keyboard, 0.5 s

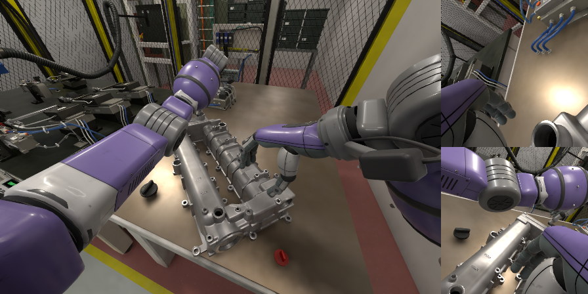R 71 225 191, -21 98 0, -58 -13 81, 60, tips 15 10 124, 21 84 125, 4 84 125, -12 85 121. L -113 276 607, -32 94 -15, 41 0 -91, 87, tips 15 4 124, 21 -98 126, 4 -98 125, -12 -98 121. Base. Head 26 39. Camera 1330, 0 63 78, 100 0 0

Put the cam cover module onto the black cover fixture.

R> d5 f20 s10 i4 q28 l16
